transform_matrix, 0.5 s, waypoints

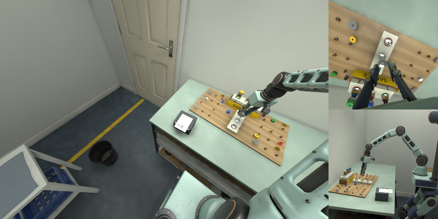R 616 32 118, 15 10 -98, -53 85 0, 31. Base. Camera -20 181 672, 50 38 -78, 61 -80 0
matrix: -0.833 -0.532 0.149 0.616 -0.524 0.847 0.095 0.032 -0.177 0.001 -0.984 0.118; gripper: 0.031
base: 0.000 0.000 0.000

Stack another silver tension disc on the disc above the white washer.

matrix: -0.832 -0.534 0.150 0.616 -0.524 0.846 0.099 0.032 -0.180 0.004 -0.984 0.109; gripper: 0.027
